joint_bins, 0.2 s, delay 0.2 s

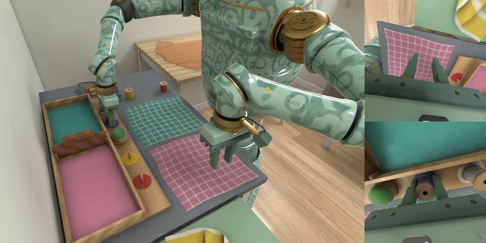R joints 97 21 -111 84 -116 78 -139, 540 -99 26, 6 0 -100, 3 -100 0, 34. L joints 66 76 -62 135 118 -112 4, 354 312 122, -2 0 -100, 100 1 -2, 33. Torso joints 274. Base. Camera 639 601 545, -40 -68 -61, -88 48 4

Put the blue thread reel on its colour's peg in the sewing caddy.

128 128 128 128 128 128 128 117 128 128 128 128 128 128 128 77 128 128 128 128
